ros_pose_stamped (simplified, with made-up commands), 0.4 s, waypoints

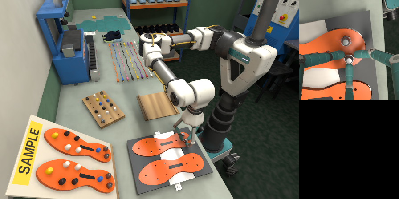R 423 135 876, 0 0 -100, -63 78 0, 20, tips 0 -16 199, 14 8 199, -14 8 199. Base. Camera 777 452 1529, -34 -66 -67, -90 44 2
pose: {position: {x: 0.4234, y: 0.1350, z: 0.8755}, orientation: {x: 0.334, y: -0.943, z: 0.001, w: 0.001}}
gripper: {position: 0.0196}
thumb: {thumb_x: 0.0000, thumb_y: -0.0164, thumb_z: 0.1990}
index: {index_x: 0.0142, index_y: 0.0081, index_z: 0.1991}
middle: {middle_x: -0.0138, middle_y: 0.0080, middle_z: 0.1990}
base: {forward: 0.0000, left: 0.0000, turn_left: 0.000}

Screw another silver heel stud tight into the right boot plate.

pose: {position: {x: 0.4234, y: 0.1350, z: 0.8815}, orientation: {x: 0.408, y: -0.913, z: 0.000, w: 0.001}}
gripper: {position: 0.0224}
thumb: {thumb_x: 0.0000, thumb_y: -0.0169, thumb_z: 0.1990}
index: {index_x: 0.0148, index_y: 0.0088, index_z: 0.1991}
middle: {middle_x: -0.0155, middle_y: 0.0087, middle_z: 0.1990}
base: {forward: 0.0001, left: 0.0004, turn_left: 0.000}
